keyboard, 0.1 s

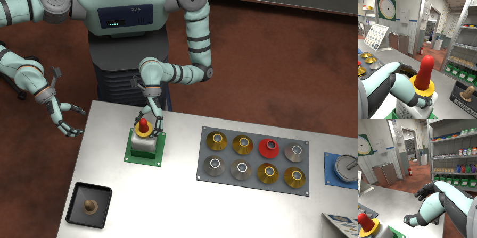R -240 1093 498, 80 60 -4, -5 0 -100, 48, tips 12 9 104, 18 69 105, 3 70 105. L -51 1216 533, -51 58 -64, -78 0 62, 54, tips 13 -6 105, 18 -72 105, 4 -73 105. Camera 2186, 5 90 43, 100 -5 0

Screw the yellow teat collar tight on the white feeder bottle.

L> f1 e8 x15
